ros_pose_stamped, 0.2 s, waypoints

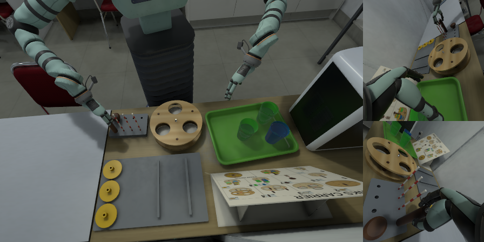R 332 -341 132, 0 1 -100, 89 45 0, 28, tips 13 19 104, 20 59 105, 5 60 105. L 433 196 203, 0 0 -100, -49 87 0, 81, tips 13 10 103, 18 -89 104, 3 -89 105. Base. Camera 829 -149 756, -51 14 -85, 33 94 -4
right_pose: {position: {x: 0.3316, y: -0.3409, z: 0.1321}, orientation: {x: -0.525, y: -0.851, z: -0.003, w: 0.000}}
right_gripper: {position: 0.0275}
right_thumb: {thumb_x: 0.0127, thumb_y: 0.0194, thumb_z: 0.1044}
right_index: {index_x: 0.0201, index_y: 0.0593, index_z: 0.1052}
right_middle: {middle_x: 0.0053, middle_y: 0.0599, middle_z: 0.1050}
left_pose: {position: {x: 0.4328, y: 0.1963, z: 0.2034}, orientation: {x: 0.255, y: -0.967, z: -0.002, w: 0.001}}
left_gripper: {position: 0.0806}
left_thumb: {thumb_x: 0.0127, thumb_y: 0.0103, thumb_z: 0.1033}
left_index: {index_x: 0.0178, index_y: -0.0890, index_z: 0.1043}
left_middle: {middle_x: 0.0034, middle_y: -0.0895, middle_z: 0.1053}
base: {forward: 0.0000, left: 0.0000, turn_left: 0.000}

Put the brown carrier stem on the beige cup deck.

right_pose: {position: {x: 0.3318, y: -0.3411, z: 0.1318}, orientation: {x: -0.525, y: -0.851, z: -0.002, w: 0.000}}
right_gripper: {position: 0.0198}
right_thumb: {thumb_x: 0.0126, thumb_y: 0.0238, thumb_z: 0.1044}
right_index: {index_x: 0.0201, index_y: 0.0545, index_z: 0.1052}
right_middle: {middle_x: 0.0053, middle_y: 0.0560, middle_z: 0.1050}
left_pose: {position: {x: 0.4326, y: 0.1964, z: 0.2035}, orientation: {x: 0.255, y: -0.967, z: -0.002, w: 0.001}}
left_thumb: {thumb_x: 0.0127, thumb_y: 0.0102, thumb_z: 0.1033}
base: {forward: 0.0000, left: -0.0002, turn_left: 0.000}
